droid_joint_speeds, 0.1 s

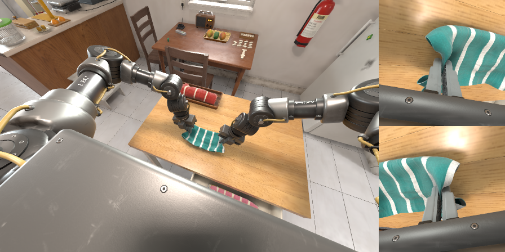R joints 90 10 -122 103 -44 -7 -1, 451 -28 906, 0 25 -97, 0 -97 -25, 4. L joints 81 34 -108 111 -56 -11 -18, 448 161 907, 0 -26 -97, 1 -97 26, 4. Torso joints 839. Base. Camera 115 26 1520, 50 20 -84, 37 -93 0

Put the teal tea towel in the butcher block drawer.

[0.11, 0.11, 0.09, 0.08, 0.00, 0.09, -0.01, 0.97, 0.11, 0.10, 0.09, 0.10, -0.03, 0.10, 0.03, 1.00, 0.000, 0.000, 0.000, 0.00]
